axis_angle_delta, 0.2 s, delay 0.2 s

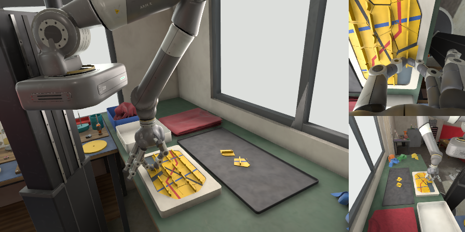R 217 135 70, 0 0 -100, -82 -58 0, 0, tips 0 -11 175, 30 107 171, 0 10 177, -30 107 171. Base. Camera 470 -570 560, -20 91 -36, 98 18 -8

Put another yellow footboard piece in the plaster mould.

position: 0.2 0.1 -1.8; rotation: 0.00 0.00 -1.00 0.5; thumb: 0.0 1.4 -0.7; index: 0.0 0.2 -0.1; middle: 0.0 -2.3 -1.2; ring: 0.0 0.2 -0.1
base: 0.0 0.0 0.0
